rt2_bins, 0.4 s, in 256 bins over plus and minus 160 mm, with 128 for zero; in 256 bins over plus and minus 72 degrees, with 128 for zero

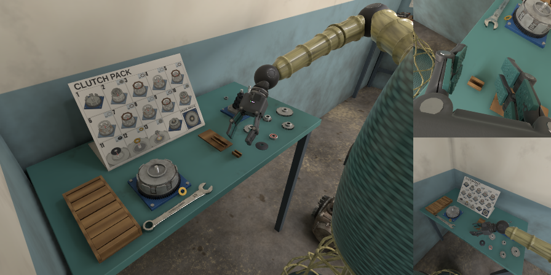R 523 -77 86, -8 78 -62, 99 11 1, 56. Base. Camera 179 522 597, 51 -62 -60, -78 -63 -1

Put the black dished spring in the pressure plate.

0 103 65 108 147 131 126 126 128 128 128
